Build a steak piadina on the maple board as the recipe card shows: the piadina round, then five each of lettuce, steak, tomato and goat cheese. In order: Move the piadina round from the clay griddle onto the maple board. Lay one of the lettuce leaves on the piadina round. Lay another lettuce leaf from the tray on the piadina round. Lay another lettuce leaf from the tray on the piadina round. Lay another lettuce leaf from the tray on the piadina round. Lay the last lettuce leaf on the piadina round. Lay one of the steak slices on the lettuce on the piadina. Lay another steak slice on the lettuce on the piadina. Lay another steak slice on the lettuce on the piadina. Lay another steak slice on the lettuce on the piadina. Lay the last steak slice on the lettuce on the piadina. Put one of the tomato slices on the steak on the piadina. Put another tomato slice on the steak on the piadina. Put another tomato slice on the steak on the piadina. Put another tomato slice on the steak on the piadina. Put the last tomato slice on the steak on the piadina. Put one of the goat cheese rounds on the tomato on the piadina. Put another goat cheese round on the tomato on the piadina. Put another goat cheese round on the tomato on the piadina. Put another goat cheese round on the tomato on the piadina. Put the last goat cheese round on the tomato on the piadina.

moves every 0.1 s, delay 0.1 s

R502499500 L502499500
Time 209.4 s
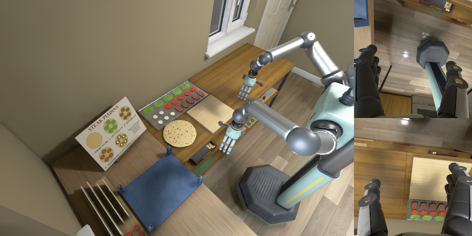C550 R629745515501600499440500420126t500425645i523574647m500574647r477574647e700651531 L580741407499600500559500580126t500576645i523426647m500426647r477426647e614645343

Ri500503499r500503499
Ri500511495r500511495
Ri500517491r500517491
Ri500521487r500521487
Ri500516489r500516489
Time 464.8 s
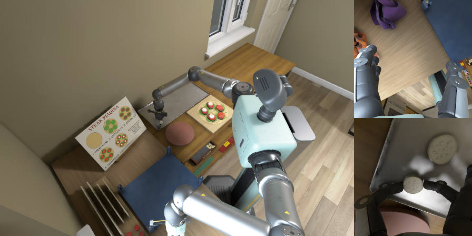C550 R471805491500600502522498598033t500474628i523597634m500525630r477598633e533698509 L499731294499600500498500600126t500576645i523426647m500426647r477426647e565634264

R501490500r500499500
R501485499t500501500m500498500
R503480500i500501499r500499501
R507472501500501500500i500502498
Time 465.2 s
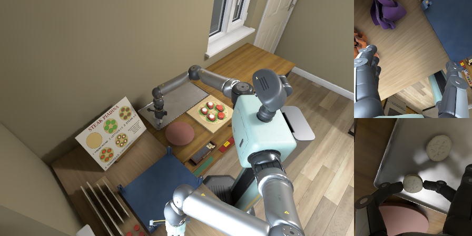C550 R471800491500600502522498598033t500474629i523596635m500525630r477597633e533696510 L499731294499600500498500600126t500576645i523426647m500426647r477426647e565634264

R513467501500502500500r500498502
R527470503500505500500i500499500
R541478505500508500500i500498502e529486523
R548488506500509500500e533487523
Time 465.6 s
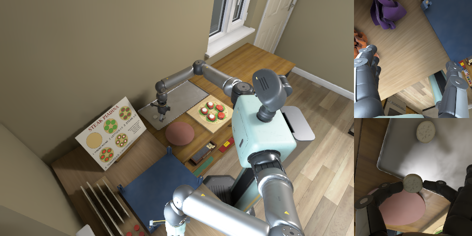C550 R479787492500600502528498596033t500474629i523596634m500525630r477595635e540691516 L499731294499600500498500600126t500576645i523426647m500426647r477426647e565634264

R552496505500510499500e533494520
R553499505501511499500i500501499
R552500506501511499500i500502498
R552501506500510499500
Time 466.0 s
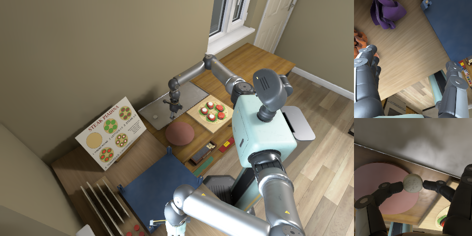C550 R502785494501600503542497591033t500474629i523596635m500525630r477595635e557687526 L499730294499600500498500600126t500576645i523426647m500426647r477426647e565634264

R552500505500510499500
R553499505500510499500
R553499505501510499500
R552500505501510500500
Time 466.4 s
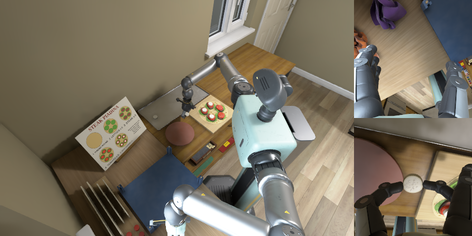C550 R525785497502600504556496583033t500474629i523594636m500525630r477595635e576687532 L499730294499600500498500600126t500576645i523426647m500426647r477426647e565634264

R552500506500510500500
R551500506500510499500
R553500505500510499500
R552500504500510499500
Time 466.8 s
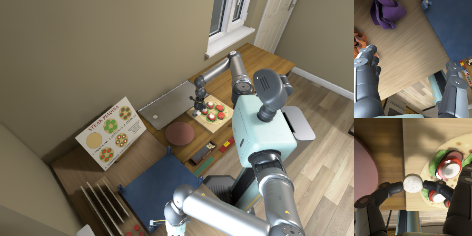C550 R547786499503600504568495573033t500474629i523594636m500525630r477595635e598685533 L499730294499600500498500600126t500576645i523426647m500426647r477426647e564634264

R553500505501510499500
R552499505501510499500e547480486
R552500505500510499500e550479481
R550501505500510499500e550482477
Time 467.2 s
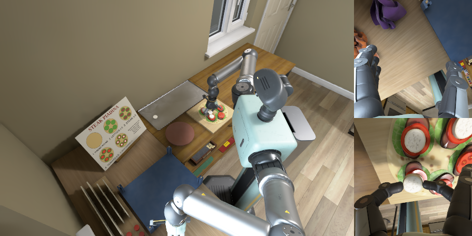C550 R570785501505600504579493561033t500474629i523594636m500525630r477595635e620679529 L499730294499600500498500600126t500576645i523426647m500426647r477426647e564634264

R548504505500510499500e548486474
R540510504500508499500e536493478
R529516502500505500500e522499485
R515516501500503500500
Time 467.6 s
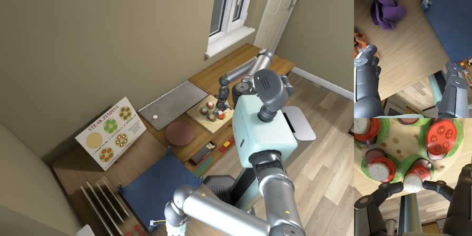C550 R589789503507600504586492550033t500474629i523594636m500525630r477595635e640673518 L500731294499600500498500600126t500576645i523426647m500426647r477426647e564634264

R505514501
R501508500
R501502500
hold
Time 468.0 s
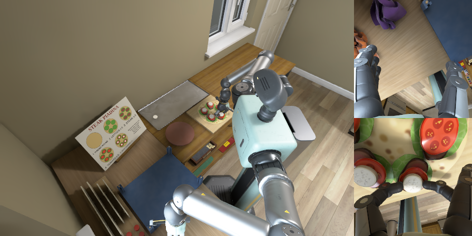C550 R592794504507600504587492549033t500474629i523594636m500525630r477595635e642674517 L499731294499600500498500600126t500576645i523426647m500426647r477426647e564634264

hold
hold
Rt500499500m500500499r500502498
Rt500497500m500503500r500505496
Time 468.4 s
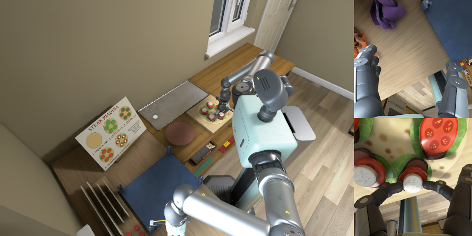C550 R592794504507600504587492549033t500474629i523594636m500525630r477595635e642674517 L499731294499600500498500600126t500576645i523426647m500426647r477426647e564634264

R501500500t500495500i500510492m500505500r500507494
Rt500495500m500505500r500506495
Rt500497500
Ri500504496
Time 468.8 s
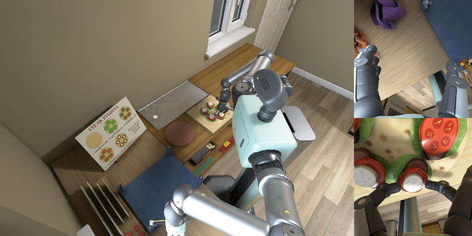C550 R592794504507600504587492549042t500469629i523600632m500529630r477602630e642674517 L499731294499600500498500600126t500576645i523426647m500426647r477426647e564634264

hold
Ri500502498
Ri500504496
Ri500504496
R501497500
R501494500
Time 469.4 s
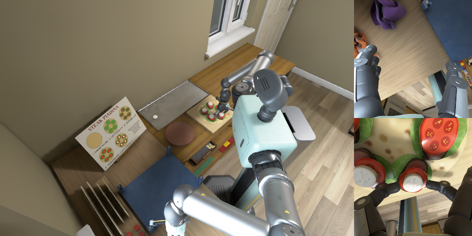C550 R592794504507600504587492549044t500468629i523600631m500530630r477602629e642674517 L499731294499600500498500600126t500576645i523426647m500426647r477426647e564634264

R501490500
R500486499
R493486499
R484487500e490500508
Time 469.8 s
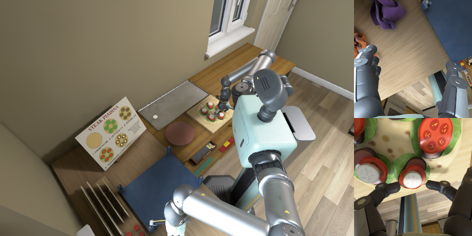C550 R591790504507600504587492549044t500468629i523600632m500530630r477602629e643672516 L499731294499600500498500600126t500576645i523426647m500426647r477426647e564634264

R471491501500501501500e476510516
R458496501500502501500e460513525
R450499501500503500500e449517528
R446499500500503501500e446518524
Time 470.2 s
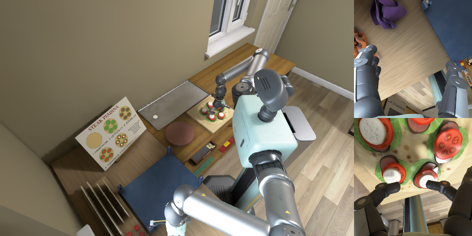C550 R582786504506600504588493548044t500468629i523600632m500530630r477603629e632674523 L499731294499600500498500600126t500576645i523426647m500426647r477426647e564634264

R445499500500502501500e446517519
R446498500500502501500e446515514
R446499499500503501500
R446499499500503501500
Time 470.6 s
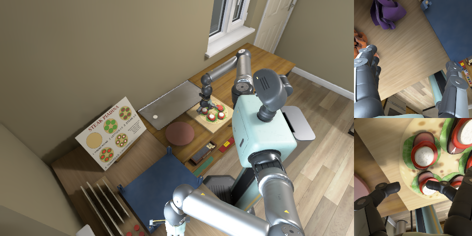C550 R554786504506600503590494544044t500468629i523600632m500530630r477603629e609682532 L499731294499600500498500600126t500576645i523426647m500426647r477426647e564634264

R445499500500502501500
R445499500500502501500
R445499500499503501500
R447499500500503501500
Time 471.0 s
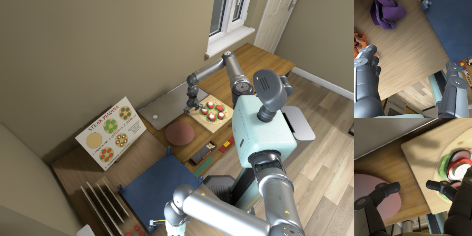C550 R530786504505600502591495541044t500468629i523600632m500530630r477603629e586687533 L499730294499600500498500600126t500576645i523426647m500426647r477426647e565635264

R446498500500502501500e452504491
R445498499500502501500e452503487
R444498500500503502500
R447500500500503501500
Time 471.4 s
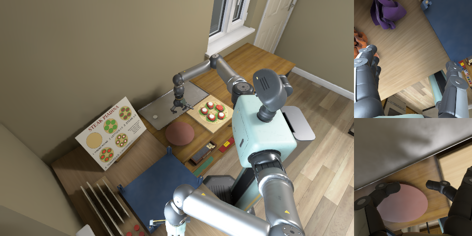C550 R505786505504600501593496537044t500468629i523600632m500530630r477603629e566689529 L499730294499600500498500600126t500576645i523426647m500426647r477426647e565634264

R447499500500502501500e454501478
R446499499500502501500e452494473
R447500499500503501500e451489468
R448504499501503502500e452493464
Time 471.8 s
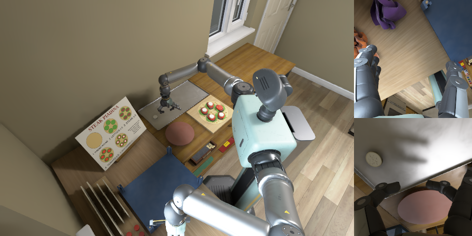C550 R481786505504600500594496533044t500468629i523600632m500530630r477603629e545689520 L499730294499600500498500600126t500576645i523426647m500426647r477426647e565634264

R455514500501502502500
R467524500
R484528501500501501500
R496525501
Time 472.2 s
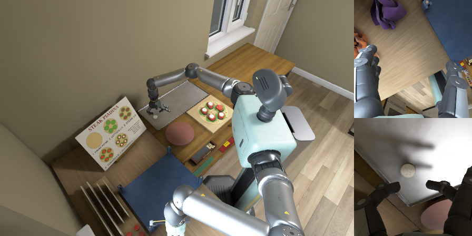C550 R461793505503600500595497531044t500468629i523600632m500530630r477603629e527691504 L499731294499600500498500600126t500576645i523426647m500426647r477426647e565634264

R502513501
hold
hold
hold
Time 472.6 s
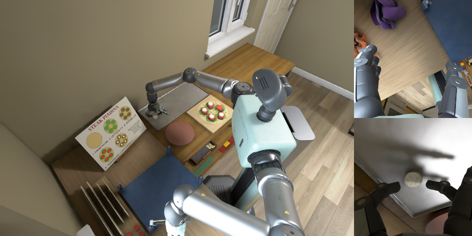C550 R459799505502600500595498530044t500468629i523600632m500530630r477603629e525695501 L499730294499600500498500600126t500576645i523426647m500426647r477426647e565634264

R501507498
R502514497501500500500
R502514498
R501509500
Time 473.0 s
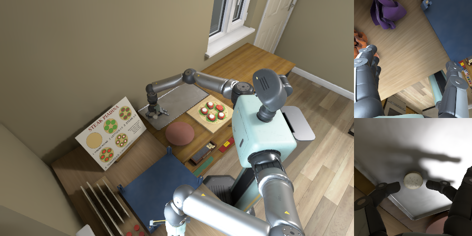C550 R460803504502600501595498530044t500468629i523600632m500530630r477603629e524697500 L499731294499600500498500600126t500576645i523426647m500426647r477426647e565634264

R502504499
R503503500
Rt500499501m500500501
hold
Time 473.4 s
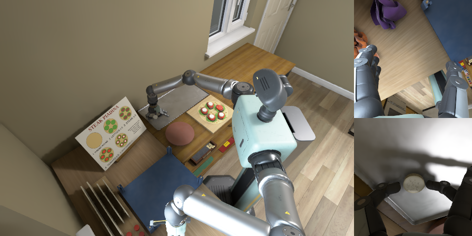C550 R459805504501600501595498530044t500469628i523600632m500530630r477603629e524698499 L499731294499600500498500600126t500576645i523426647m500426647r477426647e565634264

Rt500502501i500503497m500499501
Rt500506501m500496501
R502503500t500509501m500492501
Rt500510501m500489501
Rt500500501i500502498m500499500r500499501
